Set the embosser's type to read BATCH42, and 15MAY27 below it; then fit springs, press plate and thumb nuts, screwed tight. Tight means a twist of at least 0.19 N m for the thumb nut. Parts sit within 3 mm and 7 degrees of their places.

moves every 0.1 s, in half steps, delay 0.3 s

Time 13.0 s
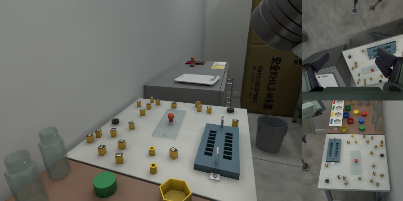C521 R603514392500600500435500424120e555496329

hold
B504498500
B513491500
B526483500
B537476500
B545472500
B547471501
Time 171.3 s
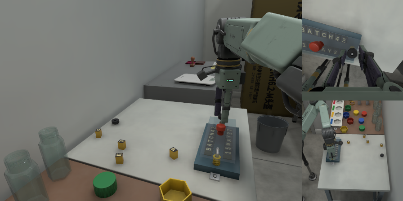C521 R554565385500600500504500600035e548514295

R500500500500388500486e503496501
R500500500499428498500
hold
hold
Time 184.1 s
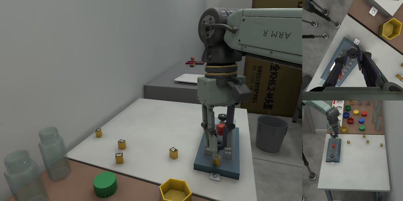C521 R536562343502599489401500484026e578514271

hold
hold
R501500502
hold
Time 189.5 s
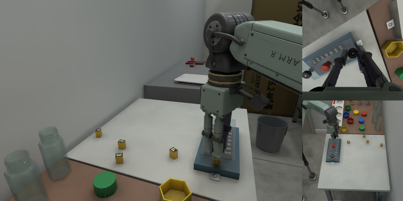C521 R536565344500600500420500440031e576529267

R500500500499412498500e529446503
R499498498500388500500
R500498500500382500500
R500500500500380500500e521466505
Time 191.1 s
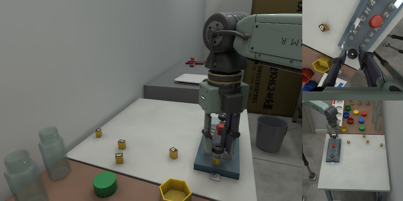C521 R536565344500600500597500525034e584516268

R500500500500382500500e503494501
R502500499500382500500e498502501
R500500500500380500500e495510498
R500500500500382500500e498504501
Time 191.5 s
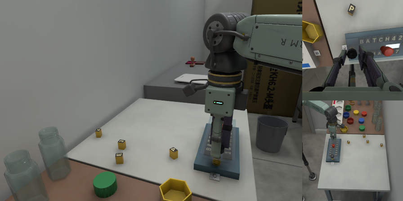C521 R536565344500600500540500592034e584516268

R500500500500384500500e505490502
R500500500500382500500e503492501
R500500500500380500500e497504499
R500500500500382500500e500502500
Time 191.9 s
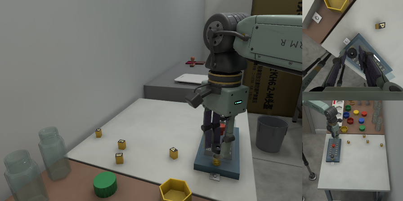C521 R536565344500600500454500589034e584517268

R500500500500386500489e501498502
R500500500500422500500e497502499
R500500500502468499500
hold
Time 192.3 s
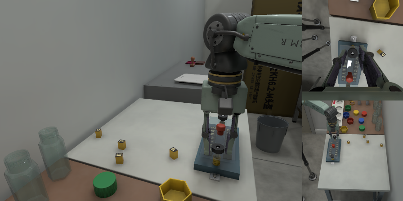C521 R536565344500600500402500519034e584516268

hold
hold
hold
hold
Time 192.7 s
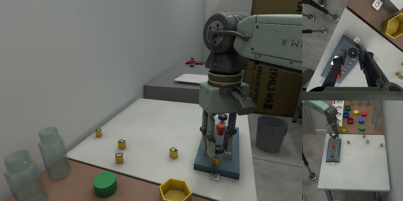C521 R536565344500600501401500484032e584517268

R500500500500550500500
R500500500500598500500e477534496
R500500500500616500500e480532497
R500500500500618500500e491514499
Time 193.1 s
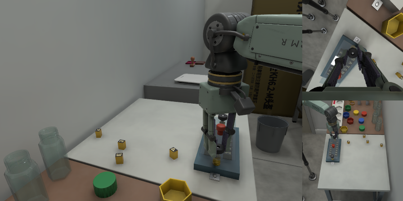C521 R536565344500600501401500484026e584517268

R498500501500616500500e496504500
R498500501500616500500e499500498
R498500501500620500500e498500501
R499500503501618502500e503498501
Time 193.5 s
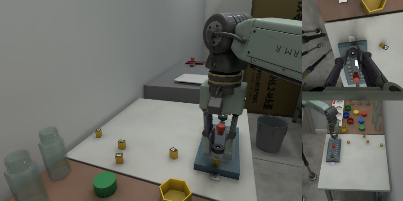C521 R536565343500600500420500561026e580523267

R499500503501618502500e500500500
R497500503502618499500e499500498
R497500503502620499500e498500501
R498500505503620501500e501498502
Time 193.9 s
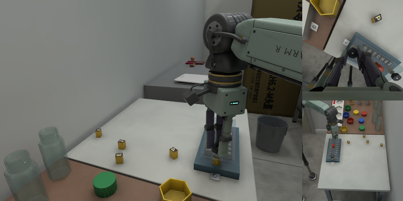C521 R536565343500600500496500600026e580523267

R500500504503616501500e500502500
R500500504502616499500e500500500
R500500506502618499500e496502501
R500500506502616499500e500498500
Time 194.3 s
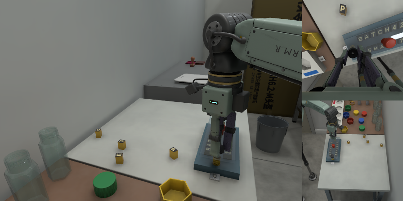C521 R536565343500600499576500565026e580523267

R502500506502618499500e500500500
R502500506502618499500e496508500
R502500506502618499500e497506499
R501500504502618499500e504494500
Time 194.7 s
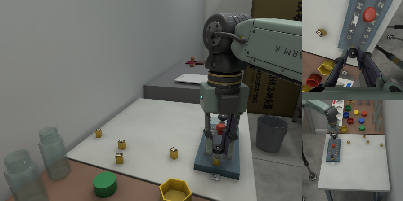C521 R536565343500600499599500483026e580523267

R503500503502618499500e504496500
R503500503501618497500e496506500
R503500503501616497500e496504500
R503500503502618499500e494510500
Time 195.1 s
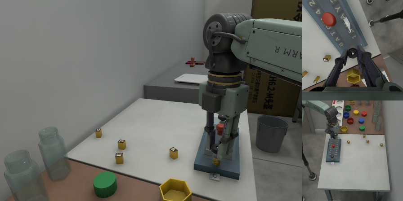C521 R535565343499600499549500413026e580523267

R503500501502620499500e492514501
R503500501502610499508
R503500501500568500500e485526500
R501500502500526500500
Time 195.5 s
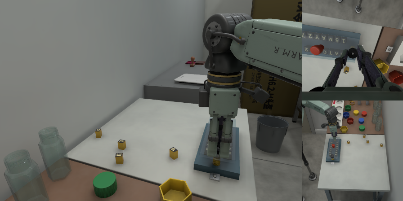C521 R536565343500600500464500407026e579524267

hold
R500500500502490499500
R500500500502448499500
R500500500500406500500e532444505
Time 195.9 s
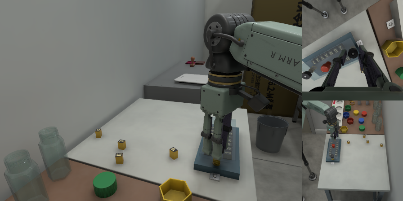C521 R536565344500600500421499439034e577528267

R500500500499384498500
R502500499500384500500e529452508
R499500498500382500500e514480503
R500500500500382500500e504494500
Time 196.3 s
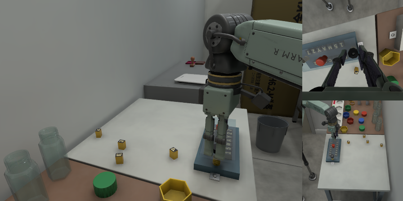C521 R536565344500600500449500414034e580523267

R500500500500382500500e500500500
R500500500500380500500e497506499
R500500500500380500500e499504498
R500500500500382500500e500500500
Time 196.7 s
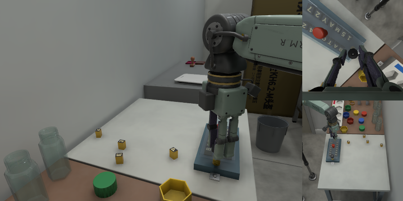C521 R536565344500600500534500406034e584516268

R500500500500382500500e502498499
R500500500500382500500e500500500
R500500500500384500500e497506499
R500500500500382500500e500502500
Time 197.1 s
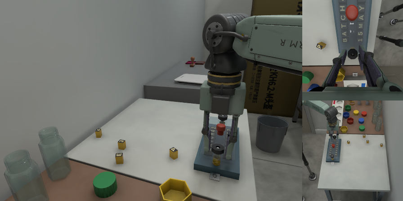C521 R536565344500600500595500469034e584516268

R500500500500380500500e501498502
R500500500500380500500e500500500
R500500500500382500500e498502501
R500500500500382500500e496504501
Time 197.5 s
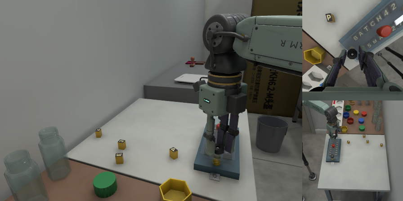C521 R536565344500600500584500554034e584517268

R500500500500382500500e501496502
R500500500500380500500e501496502
R502500499500384500500e497506499
R500500500500384500500e497504499
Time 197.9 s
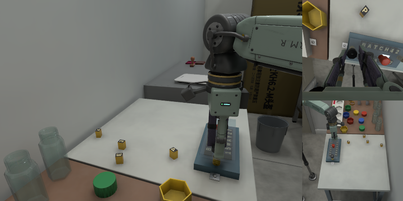C521 R536565344500600500510500600034e584517268

R500500500500380500500e496502501
R500500500500384500500e501494504
R500500500500382500500e503492503
R500500500500392500489e501496502
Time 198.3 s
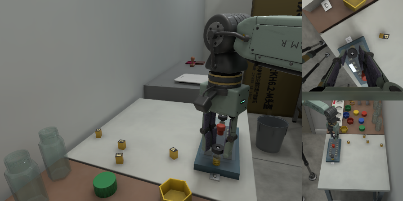C521 R536565344500600500428500569034e584517268

R500500500500432500500
R500500500500476500500e500500500
hold
hold
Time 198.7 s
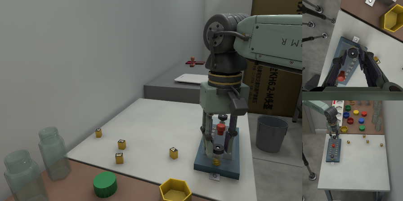C521 R536565344500600500401500490033e584516268

hold
hold
hold
R500500500500550500500
R500500500500600500500
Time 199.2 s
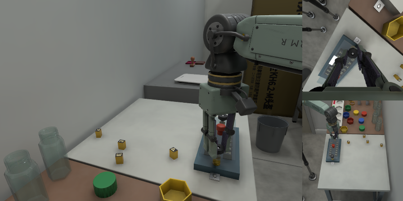C521 R536565344500600500402500479026e584516268

R500500500499616498500e476538494
R500500500500618500500e491514499
R500500500502618499500e497508499
R498500501500620500500e496502501
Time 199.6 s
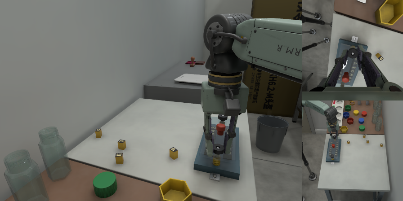C521 R536565344500600500403500526026e581522267

R499500503500620500500e501494502
R499500503500618500500e501494502
R499500503500620500500e497504499
R499500503500618500500e496502501
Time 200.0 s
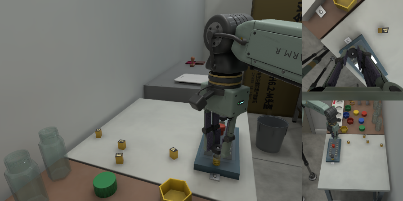C521 R536565343500600500460500592026e580524267

R499500503500618500500e501494502
R500500504502620499500e501494502
R500500504502618499500e497504499
R500500504502618499500e494504502
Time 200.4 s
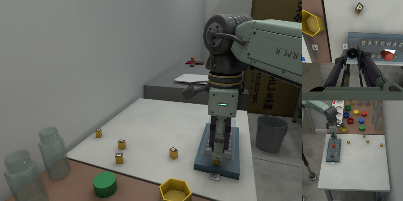C521 R536565343500600500547500588026e580524267

R500500504502620499500e501496502
R500500504502618499500e503494501
R502500506502620499500e496506500
R502500506502620499500e496506500
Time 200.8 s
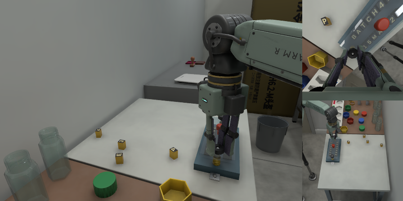C521 R536565343500600499598500519026e580524267

R502500506502618499500e500500500
R501500504502620499500e504494500
R503500503502618499500e500502500
R503500503502618499500e497506499
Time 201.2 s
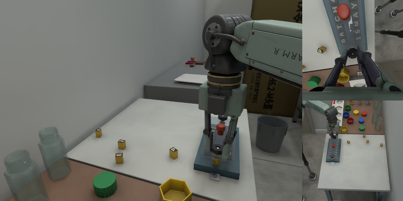C521 R535565343500600499576500435026e580524267

R503500503502616499500e500502500
R503500503500618500500e491516499
R503500503500620500500e474542499
R503500501501610497508
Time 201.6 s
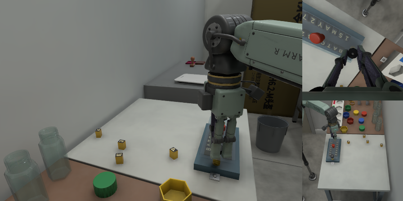C521 R535565343500600500497500400026e580524267

R503498501501570497500
R501498502500526500500
R500500500
R500502500500492500500
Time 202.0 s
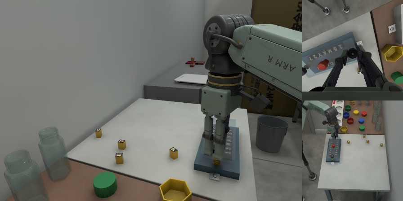C521 R536566343500600500424500435028e575531267

R500500500502450499500e519470499
R500500500500404500500
R500500500500384500500e539434502
R502500499500380500500
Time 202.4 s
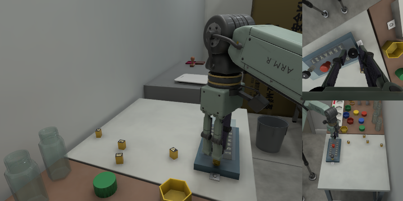C521 R536566344500600500426500433034e574533267

R500498500500380500500e533448506
R500500500502384499500e519472505
R500500500502380499500e509492501
R500500500500384500500e497508497
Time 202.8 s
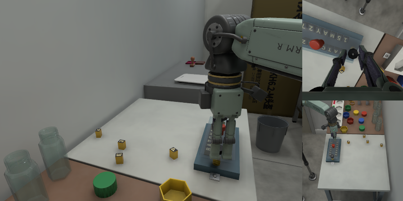C521 R536565344500600499502499400034e582520267

R500500500500384500500e497504499
R500500500500382500500e500500500
R500500500500380500500e503498501
R500500500500380500500e500502500
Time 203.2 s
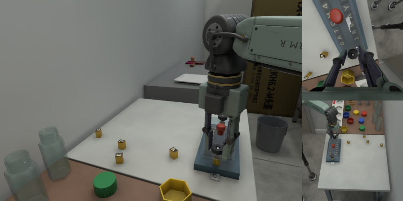C521 R536565344500600500579500439034e584517268

R500498500500382500500e496506500
R500500500500380500500e498500501
R500500500500384500500e501496502
R500500500500380500500e500500500
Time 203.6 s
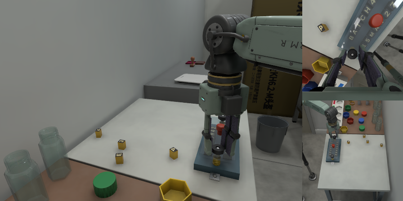C521 R536565344500600500597500525034e584516268

R500500500500382500500e498504501
R500500500500382500500e496508500
R500500500500384500500e501496502
R500500500499380498500e501494502
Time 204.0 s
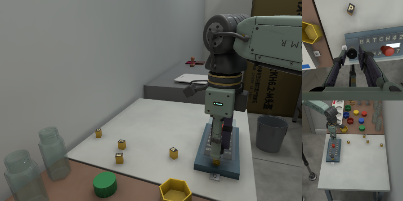C521 R536565344500600501541500591034e584516268

R502500499499382498500e498502501
R500500500500384500500e497504499
R500500500500382500500e497504499
R500500500500382500500e501496502
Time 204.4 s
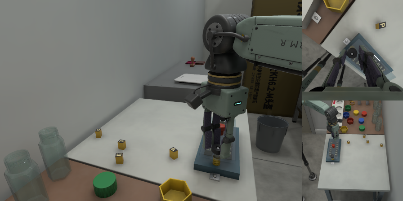C521 R536565344500600500454500589034e584516268

R500500500500380500500e503494503
R500500500500388500487e503496501
R500500500500434500500
R500500500500474500500e500500500
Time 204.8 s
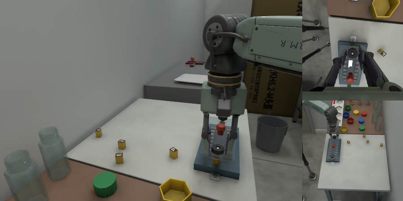C521 R536565344500600500402500520034e584517268

hold
hold
hold
hold
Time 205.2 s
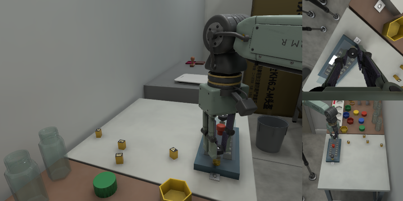C521 R536565344500600500402500478027e584516268

hold
R500500500500550500500
R500500500500600500500
R500500500500620500500e475538497
R500500500500620500500e493512498
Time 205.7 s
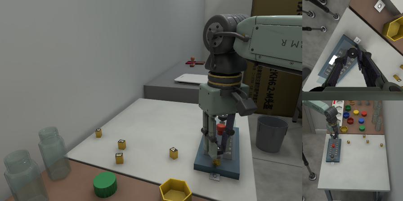C521 R536565344500600500402500478026e584516268

R500500500500616500500e494508500
R498500501500618500500e496502501
R498500501500616500500e503492501
R499500503500618500500e501494502
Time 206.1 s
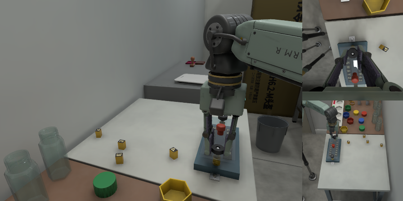C521 R536565343500600500417500556026e580523267

R499500503500620500500e493504503
R499500503500616500500e493504503
R499500503500618500500e498498501
R499500503500620500500e503492501
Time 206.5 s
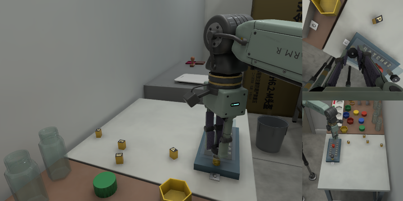C521 R536565343500600500493500600026e580523267

R500500504500616500500e498498501
R500500504500620500500e494502502
R500500504500618500500e498498501
R500500504502618499500e498502501
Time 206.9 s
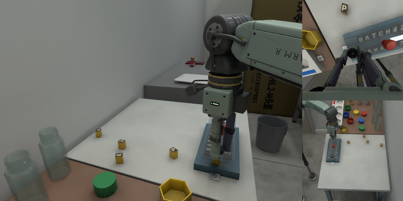C521 R536565343500600500573500569026e580524267

R500500506502620499500e499502498
R502500506502618499500e500498500
R502500506502620499500e503494501
R502500506502620499500e498502501
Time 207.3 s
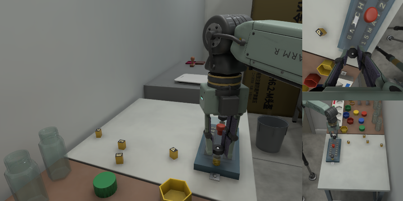C521 R536566343500600499599500485026e580524267

R503500503502618499500e498504501
R503500503502622499500e501498502
R503500503501618497500e503494501
R503500503501620497500e491514499
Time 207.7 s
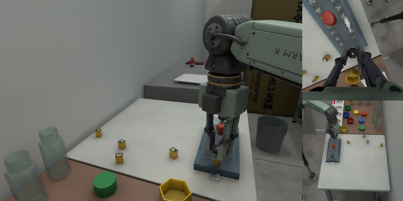C521 R535566343500600500551500414026e580524267

R503500503500618500500
R503500501500610500510e468554500
R503500501499570498508
hold
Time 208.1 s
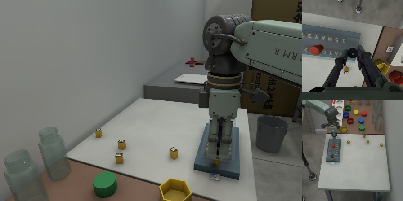C521 R535566343500600500464500407026e579525267

hold
R500500500500492500500
R500500500500456500500
R500500500500414500500e529456497
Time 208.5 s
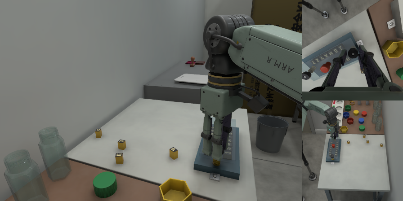C521 R536566344500600500422500438034e575532267

R500500500500396500500
R500500500500394500500e538438504
R500500500500392500500
R500500500500390500500e521466505
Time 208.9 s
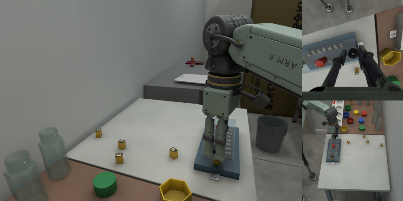C521 R536566344500600500446500416034e577527267

R500500500501392502500e506500498
R500500500501394502500e501506497
R500500500500392500500e501502497
R500500500500390500500e500498500
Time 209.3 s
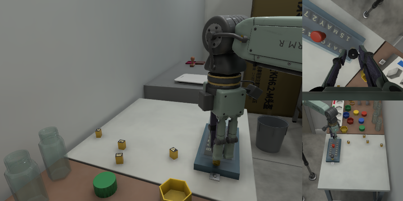C521 R536566344500600499525499403034e584516268

R500500500500392500500e502498499
R500500500500392500500e502498499
R500500500500392500500e497508497
R500500500500394500500e502498499
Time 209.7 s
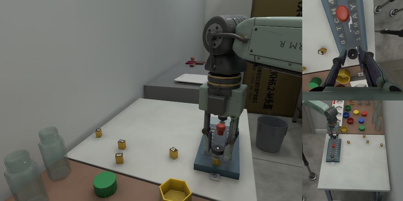C521 R536566344500600500587500451034e584516268

R500500500500394500500e504494500
R500500500500394500500e500502500
R500500500500394500500e497510497
R500498500500392500500e497504499
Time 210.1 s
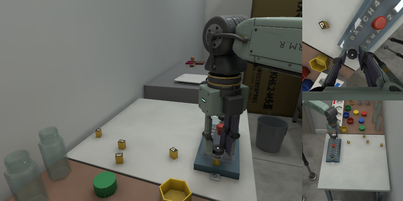C521 R536566344500600500595500531034e584516268

R500500500500394500500e500498500
R500500500500398500487e503496501
R500500500500438500500
hold
